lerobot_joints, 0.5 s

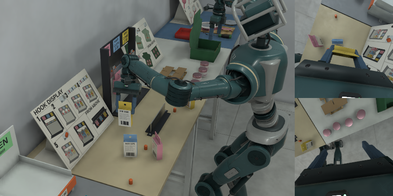R joints 148 67 -121 115 -64 100 -135, 361 -313 305, 6 0 -100, 0 -100 0, 110. L joints 119 67 -114 94 -99 109 -51, 426 489 212, -14 41 -90, 95 31 0, 57. Torso joints 371. Base. Camera -327 1545 1056, 45 -73 -52, -85 -52 1
{"right_j1.pos": 148.1, "right_j2.pos": 66.9, "right_j3.pos": -121.1, "right_j4.pos": 114.9, "right_j5.pos": -63.6, "right_j6.pos": 100.0, "right_j7.pos": -135.0, "right_grip.pos": 100, "left_j1.pos": 119.1, "left_j2.pos": 67.4, "left_j3.pos": -114.4, "left_j4.pos": 93.7, "left_j5.pos": -98.6, "left_j6.pos": 108.8, "left_j7.pos": -51.2, "left_grip.pos": 51, "t1.pos": 371.2, "forward.pos": 0.0, "left.pos": 0.0, "turn_left.pos": 0.0}

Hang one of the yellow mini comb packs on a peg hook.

{"right_j1.pos": 148.1, "right_j2.pos": 66.9, "right_j3.pos": -121.0, "right_j4.pos": 114.9, "right_j5.pos": -63.6, "right_j6.pos": 100.1, "right_j7.pos": -135.1, "right_grip.pos": 100, "left_j1.pos": 115.7, "left_j2.pos": 52.1, "left_j3.pos": -110.8, "left_j4.pos": 102.9, "left_j5.pos": -95.6, "left_j6.pos": 101.0, "left_j7.pos": -56.1, "left_grip.pos": 46, "t1.pos": 370.1, "forward.pos": -0.1, "left.pos": 0.0, "turn_left.pos": 0.0}
